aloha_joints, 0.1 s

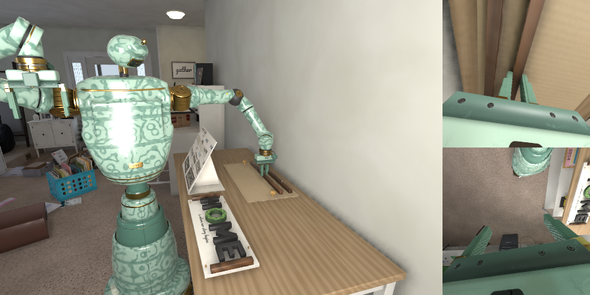R joints 127 58 -84 123 -110 137 -161, 330 -245 459, 0 0 -100, 0 100 0, 110. L joints 62 96 -117 74 -70 41 -62, 156 688 25, -1 0 -100, -20 -98 0, 17. Torso joints 368. Base. Camera 1157 -35 548, -87 39 -29, 41 91 -1
[1.077, 1.683, -2.048, 1.291, -1.215, 0.713, -1.083, 0.15, 2.209, 1.015, -1.468, 2.142, -1.912, 2.387, -2.814, 1.00, 0.368, 0.000, 0.000, 0.000]

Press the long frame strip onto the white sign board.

[1.077, 1.681, -2.048, 1.289, -1.213, 0.714, -1.085, 0.00, 2.209, 1.014, -1.468, 2.142, -1.912, 2.387, -2.813, 1.00, 0.368, 0.000, 0.000, 0.000]
